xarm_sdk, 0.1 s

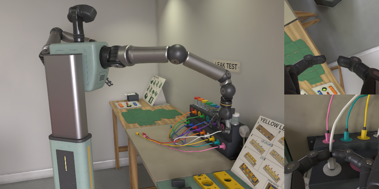R 148 -798 136, 6 11 -99, 81 58 11, 2, tips 0 -11 130, 23 90 139, 0 8 131, -23 90 139. L 432 121 319, 0 0 -100, -10 100 0, 20, tips 0 20 129, 23 -103 129, 0 -18 131, -23 -102 129. Base. Camera -1258 -884 628, 91 35 -20, 35 -93 -4
right.set_servo_cartesian([148.5, -798.4, 136.0, 173.6, -3.2, 126.0])
right.set_gripper_position(11)
right.move_thumb(0.0, -11.4, 130.1)
right.move_index(23.0, 90.2, 138.8)
right.move_middle(0.0, 8.0, 131.5)
right.move_ring(-23.0, 89.6, 139.0)
left.set_servo_cartesian([432.0, 121.1, 318.5, -180.0, 0.1, -174.5])
left.set_gripper_position(132)
left.move_thumb(0.0, 19.5, 128.6)
left.move_index(23.0, -102.7, 129.1)
left.move_middle(0.0, -17.7, 130.8)
left.move_ring(-23.0, -102.5, 129.0)
base.move(0.0, 0.0, 0.0)

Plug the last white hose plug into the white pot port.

right.set_servo_cartesian([159.8, -807.7, 138.4, 173.4, -2.8, 126.3])
right.set_gripper_position(0)
right.move_thumb(0.0, -5.4, 126.1)
right.move_index(23.0, 93.0, 137.2)
right.move_middle(0.0, -1.0, 126.5)
right.move_ring(-23.0, 92.9, 136.9)
left.set_servo_cartesian([432.4, 121.0, 318.4, -180.0, 0.0, -174.5])
left.move_thumb(0.0, 19.4, 128.6)
left.move_index(23.0, -102.4, 129.6)
left.move_middle(0.0, -18.3, 130.9)
left.move_ring(-23.0, -102.2, 129.4)
base.move(-0.1, 0.2, 0.0)
